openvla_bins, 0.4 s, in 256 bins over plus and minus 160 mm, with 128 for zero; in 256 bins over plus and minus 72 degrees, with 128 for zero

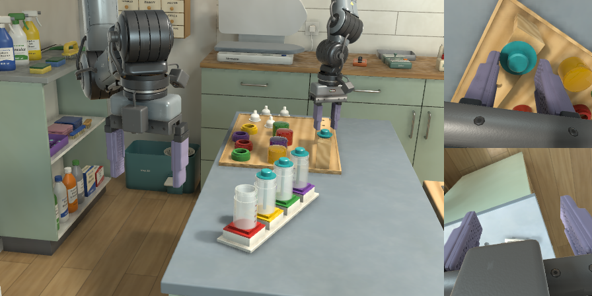R -114 37 828, -2 94 35, -95 -13 29, 94. L 301 -68 1560, -2 94 35, -98 6 -21, 42. Base. Camera 605, 2 -94 -35

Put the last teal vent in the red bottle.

128 128 128 128 128 128 255 128 137 131 128 128 128 43 128 128 128
